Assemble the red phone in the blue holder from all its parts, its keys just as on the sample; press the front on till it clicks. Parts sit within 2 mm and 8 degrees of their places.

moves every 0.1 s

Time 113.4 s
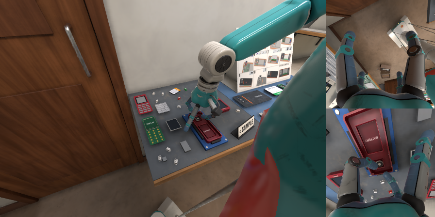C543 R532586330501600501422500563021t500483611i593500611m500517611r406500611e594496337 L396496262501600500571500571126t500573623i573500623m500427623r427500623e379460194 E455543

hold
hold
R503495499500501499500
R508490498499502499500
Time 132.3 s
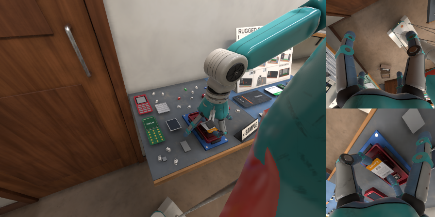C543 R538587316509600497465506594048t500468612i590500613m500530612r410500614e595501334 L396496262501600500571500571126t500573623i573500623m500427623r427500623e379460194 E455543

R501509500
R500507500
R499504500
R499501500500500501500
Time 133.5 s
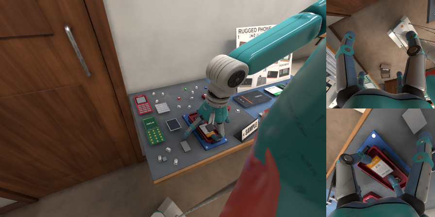C543 R538590316505600498465504594053t500467614i591500613m500533613r409500613e597502332 L396496262501600500571500571126t500573623i573500623m500427623r427500623e379460194 E455543

Ri505500496r495500496
Rr496500496
Rt500499500i502500498
Rr498500498
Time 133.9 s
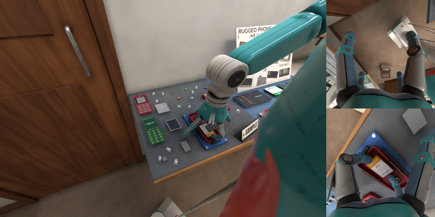C543 R538590316505600498465504594053t500467614i595500610m500533614r405500609e597502332 L396496262501600500571500571126t500573623i573500623m500427623r427500623e379460194 E455543

Ri501500499
R498495500i501500499
R492491500
R478489501
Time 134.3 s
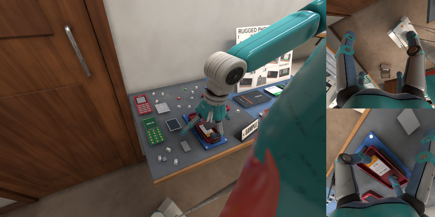C543 R535588316505600498465504594054t500467614i596500609m500533614r404500608e596502333 L396496262501600500571500571126t500573623i573500623m500427623r427500623e379460194 E455543

R463490501501500500500t500503498m500496498
R451493503t500512497m500488497
R443497503502500499500m500488498
R439499503m500490499e444525506
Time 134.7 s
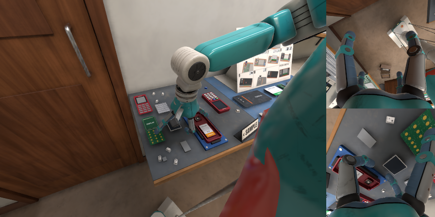C543 R516586317505600499465502594037t500475612i596500608m500525612r404500608e579512336 L396496262501600500571500571126t500573623i573500623m500427623r427500623e379460194 E455543

R440499503502500500500e443518504
R448498502t500506500m500495500
R458499501501500500500m500495500
R474501501501500500500t500504500
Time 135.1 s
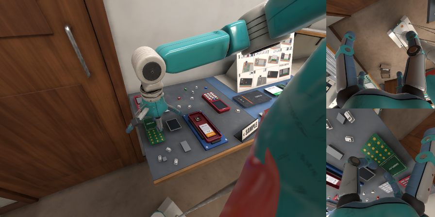C543 R491586319506600501465501594022t500483611i596500608m500518612r404500608e557518337 L396496262501600500571500571126t500573623i573500623m500427623r427500623e379460194 E455543

R487502500t500499500m500498499
R496501500t500500499i498500502m500497498r502500502
Rt500502500i501500500m500499500r499500500
Rt500501499i499500501m500498499r501500501
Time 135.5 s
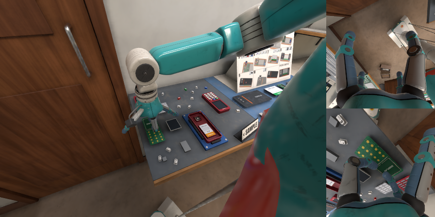C543 R489587319506600502465500594019t500483611i596500608m500516611r404500608e554519336 L396496262501600500571500571126t500573623i573500623m500427623r427500623e379460194 E455543

Ri497500502r503500502
R501500499t500503501i500500499m500497501r500500499
R500504499t500504501i502500498m500497501r498500498
R500508500t500504501
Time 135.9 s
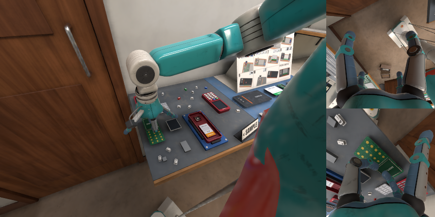C543 R489589319506600502465500594013t500486611i592500612m500513611r407500612e554520336 L396496262501600500571500571126t500573623i573500623m500427623r427500623e379460194 E455543

R500510500501499500500t500501499m500497499
R501509499t500501499i502500498m500497499r498500498
R501507499t500501500i502500498m500499500r498500498
R500504500
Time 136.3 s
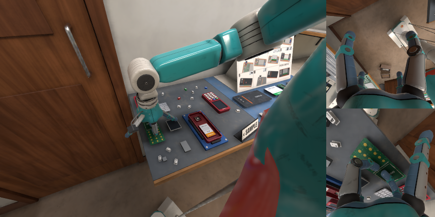C543 R489593319506600503464500593010t500488611i592500612m500511611r408500612e554522334 L396496262501600500571500571126t500573623i573500623m500427623r427500623e379460194 E455543

R500501500i504500496r498500498
Rm500501500r498500498
Rt500504500m500496500r495500496
Rt500505500m500495500
Rt500505500
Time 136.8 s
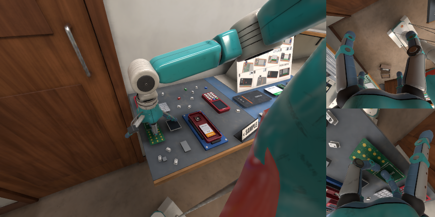C543 R489593319506600503464500593005t500491611i592500612m500509611r407500611e553522334 L396496262501600500571500571126t500573623i573500623m500427623r427500623e379460194 E455543

Rt500505500m500495500
Rm500497500
Rt500501499i503500497m500497498r501500500
Ri502500498r501500501
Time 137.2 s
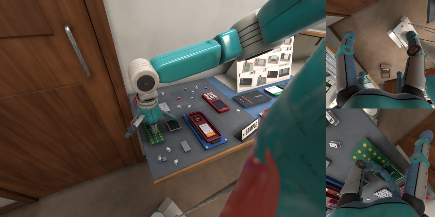C543 R489593319506600503464499593000t500494612i592500612m500507613r405500609e553522334 L396496262501600500571500571126t500573623i573500623m500427623r427500623e379460194 E455543

Ri501500499r502500501
Rr501500500
R501498499
R501495499i502500498r502500502
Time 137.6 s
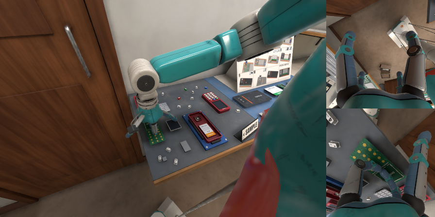C543 R489593319506600503464499593001t500493611i591500613m500507612r408500611e554522334 L396496262501600500571500571126t500573623i573500623m500427623r427500623e379460194 E455543

R500490500
R500483500
R500480499
R501486499r499500499
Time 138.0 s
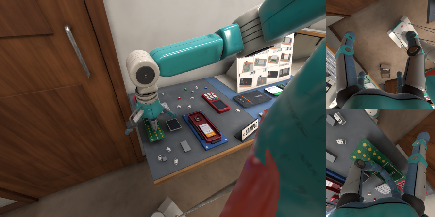C543 R489587319505600503464499593001t500493611i589500615m500507612r409500613e554520336 L396496262501600500571500571126t500573623i573500623m500427623r427500623e379460194 E455543

R502493500
R506497500
R512498500r501500500
R526499501500500499500
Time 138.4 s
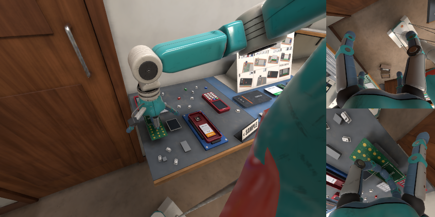C543 R491586319506600503464499593001t500493611i589500615m500507612r408500612e557519336 L396496262501600500571500571126t500573623i573500623m500427623r427500623e379460194 E455543

R540499501501500499500
R550499502502500499500
R556499502502500498500
R558499502502500498500e546477500
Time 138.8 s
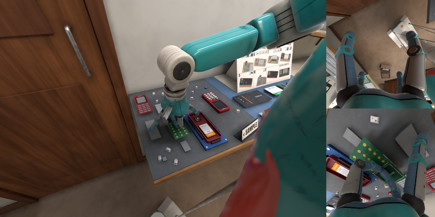C543 R509586320507600505464498593001t500493611i589500615m500507612r410500613e575514337 L396496262501600500571500571126t500573623i573500623m500427623r427500623e379460194 E455543

R556499502501500498500
R548499501501500498500
R538499501
R524500501501500499500
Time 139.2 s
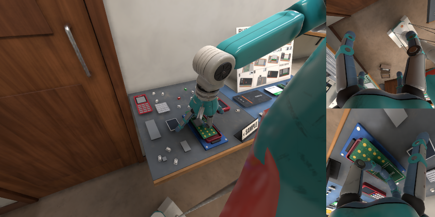C543 R533585321510599507464497593001t500493611i589500615m500507612r410500613e591503335 L396496262501600500571500571126t500573623i573500623m500427623r427500623e379460194 E455543

R511502500
R504502500
hold
hold
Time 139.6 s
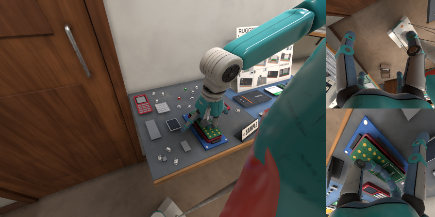C543 R536586321511599507464497593001t500493611i589500615m500507612r410500613e593502335 L396496262501600500571500571126t500573623i573500623m500427623r427500623e379460194 E455543

hold
R500501500499500500500
R500503500
R500504500499500500500
R501504500
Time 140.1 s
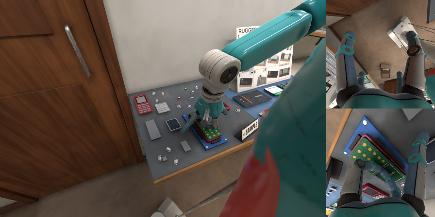C543 R536588321511599506464498593001t500493611i589500615m500507612r410500613e593503335 L396496262501600500571500571126t500573623i573500623m500427623r427500623e379460194 E455543

R500502498
R500500497
R500500498499500502500
R500501499497500503500
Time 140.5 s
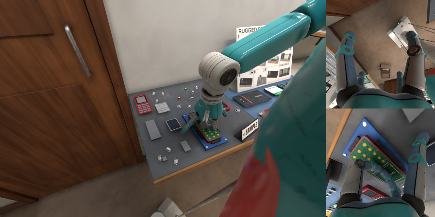C543 R536589321510599505464499593001t500493611i589500615m500507612r410500613e593503334 L396496262501600500571500571126t500573623i573500623m500427623r427500623e379460194 E455543

R501501500497500503500
R501501500497500503500i503500498m500498498r500500501
Rt500501500i501500499m500499500
Rt500499500i501500500m500501500r501500500
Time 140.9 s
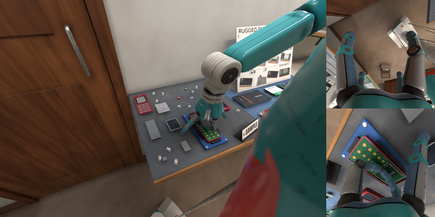C543 R536590321506600501464501593001t500493611i589500614m500507612r409500613e594502334 L396496262501600500571500571126t500573623i573500623m500427623r427500623e379460194 E455543

R500499500t500497500m500502500r501500500
Rt500496500m500503500r502500501
Rt500498500i503500497m500503500r496500497
Rt500499500i505500496r493500494
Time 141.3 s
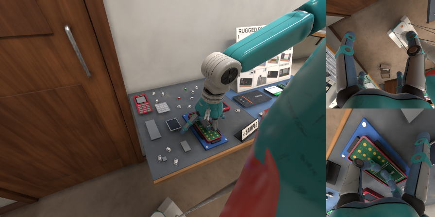C543 R536590321506600501464501593006t500490611i589500614m500509612r413500616e594502334 L396496262501600500571500571126t500573623i573500623m500427623r427500623e379460194 E455543

Ri506500495r490500492
Rr493500494
Rr495500496
Ri502500498
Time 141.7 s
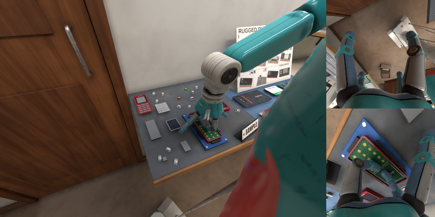C543 R536590321506600501464501593007t500490611i595500610m500510612r405500609e594502334 L396496262501600500571500571126t500573623i573500623m500427623r427500623e379460194 E455543

hold
hold
R499495500500498501500
R497491500500494501500
R491488500500485500500
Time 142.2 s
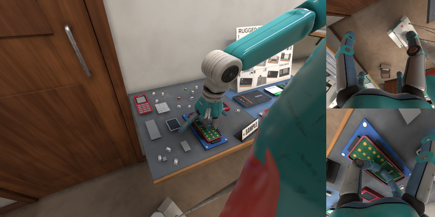C543 R535588321505600501460501592007t500490611i596500608m500510612r404500609e594501335 L396496262501600500571500571126t500573623i573500623m500427623r427500623e379460194 E455543

R485489501500475500500t500496500m500504500
R479493502500465501500t500488500m500512499
R475497502500458501500t500480500m500520500
R473499502500455501500t500481502m500520502e473501512
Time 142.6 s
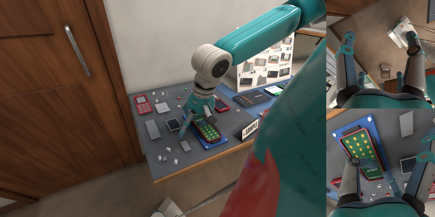C543 R526586322504600503421501561027t500479612i596500608m500519611r404500609e587501338 L396496262501600500571500571126t500573623i573500623m500427623r427500623e379460194 E455543

R473499502499454501500
R473499503499454500500m500507502
R474499502499456500500
R477498501499461501500
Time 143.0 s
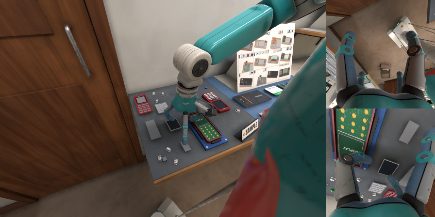C543 R514586323501600503400501496053t500467613i596500608m500533614r404500609e575501343 L396496262501600500571500571126t500573623i573500623m500427623r427500623e379460194 E455543

R482499501499469501500
R489501501500481500500
R495502500500491500500
hold
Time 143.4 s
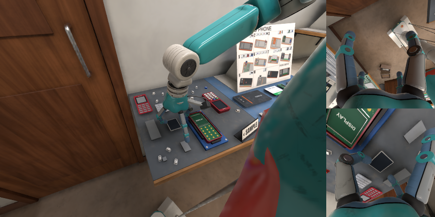C543 R508587324500600502406501465053t500467613i596500608m500533614r404500609e569501344 L396496262501600500571500571126t500573623i573500623m500427623r427500623e379460194 E455543

hold
hold
hold
R500504500t500503498m500496497
R500509500i499500501m500498499
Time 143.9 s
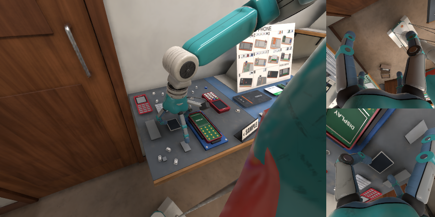C543 R508588324500600502406501465050t500468612i596500608m500531613r404500609e569502344 L396496262501600500571500571126t500573623i573500623m500427623r427500623e379460194 E455543

R501511500i498500502r502500501
R501509500t500500501i500500501m500499500r500500499
R500506499t500500501i498500502m500498499r501500501
R500504499i497500503r502500502
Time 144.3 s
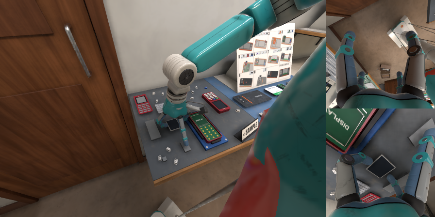C543 R508592324500600502406501465048t500469613i596500609m500530612r405500609e568504343 L396496262501600500571500571126t500573623i573500623m500427623r427500623e379460194 E455543

Ri498500502r502500502
Rt500500499i502500498m500498499r499500499
Rt500501499i502500498m500497499r501500500
Rt500504499i503500497m500495500r497500498
Rm500495500
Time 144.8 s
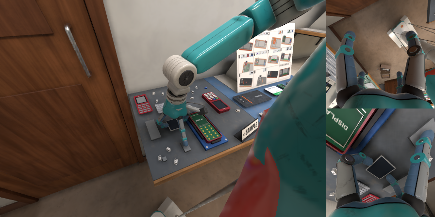C543 R508593324500600502406501465043t500471612i593500612m500527611r406500610e568505343 L396496262501600500571500571126t500573623i573500623m500427623r427500623e379460194 E455543

Rm500495500
Rt500506500m500495500
Rt500502499m500498499
Rt500503498i502500498r503500502
Rt500502498i501500499m500497498r504500503
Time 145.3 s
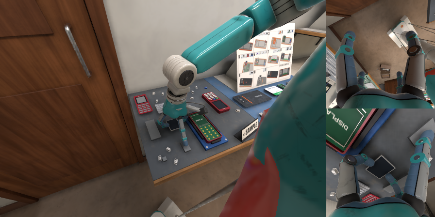C543 R508593324500600502406501465038t500473612i593500611m500525612r404500609e568504343 L396496262501600500571500571126t500573623i573500623m500427623r427500623e379460194 E455543

Rr504500504
Ri501500499
Ri501500499r503500502
hold
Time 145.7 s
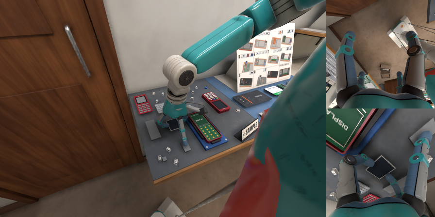C543 R508593324500600502406501465038t500474611i591500613m500525612r408500612e568505343 L396496262501600500571500571126t500573623i573500623m500427623r427500623e379460194 E455543

hold
R500494500
R501489500
R501484500
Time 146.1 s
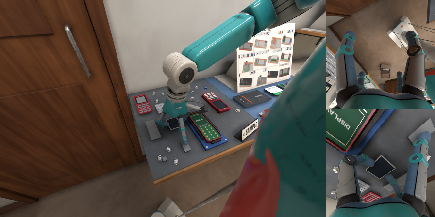C543 R508591324500600502406500465038t500474611i590500614m500525612r410500613e569503343 L396496262501600500571500571126t500573623i573500623m500427623r427500623e379460194 E455543

R504482500
R511486501500500499500
R521493503
R534497504499500498500
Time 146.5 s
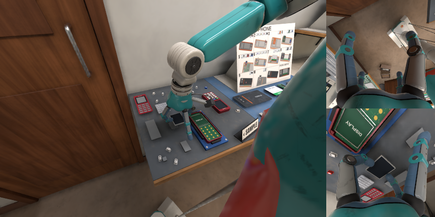C543 R513585325501600502406501465038t500474611i590500614m500525612r410500613e573499344 L396496262501600500571500571126t500573623i573500623m500427623r427500623e379460194 E455543

R543499505498500497500
R542499505499500497500
R536499505499500498500
R523501503
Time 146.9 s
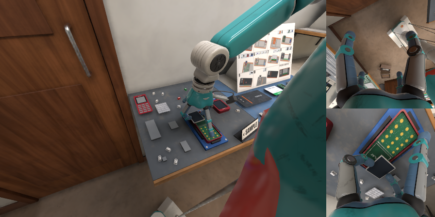C543 R531585327505600500407504465038t500474611i590500614m500525612r410500613e585491342 L396496262501600500571500571126t500573623i573500623m500427623r427500623e379460194 E455543

R512503502500500499500
R505501501
hold
hold
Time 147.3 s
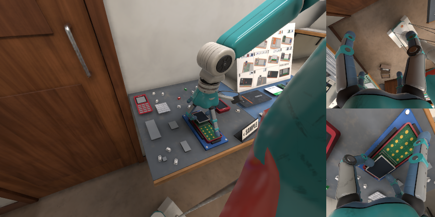C543 R534586327505600500407505464038t500474611i590500614m500525612r410500613e587490342 L396496262501600500571500571126t500573623i573500623m500427623r427500623e379460194 E455543

R500503499499500501500
R500506499
R501506499
R501504500
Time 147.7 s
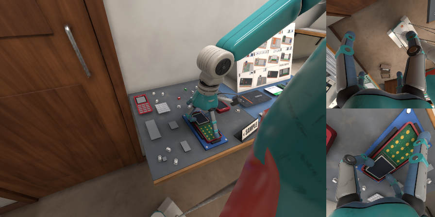C543 R534588327505600499407504464038t500474611i590500614m500525612r410500613e587491341 L396496262501600500571500571126t500573623i573500623m500427623r427500623e379460194 E455543

R499501501
R498499501500500501500
R499499500499500503500
R500499500499500504500t500501500i502500499m500497498r500500501
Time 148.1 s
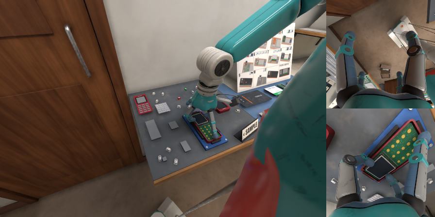C543 R533589328503600498407502464038t500474611i590500614m500525612r410500613e587492341 L396496262501600500571500571126t500573623i573500623m500427623r427500623e379460194 E455543

R501499500i501500499m500499500
Rt500499500i501500500m500501500r501500500
Rt500498499m500503500r501500500
Rt500497500i499500501m500503500r502500501
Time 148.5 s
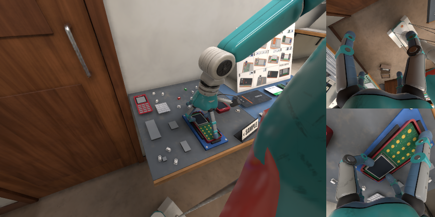C543 R533589328501600498407500464040t500473611i591500613m500526612r411500615e588491341 L396496262501600500571500571126t500573623i573500623m500427623r427500623e379460194 E455543

Rt500499500i502500499m500503500r496500496
Ri504500496r493500494
Rr489500491
Ri503500497
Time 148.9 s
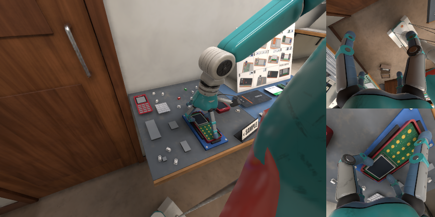C543 R533589328501600498407500464044t500472611i591500613m500529612r410500614e588491341 L396496262501600500571500571126t500573623i573500623m500427623r427500623e379460194 E455543

Ri503500497r493500494
Rr498500498
hold
hold
R497495502
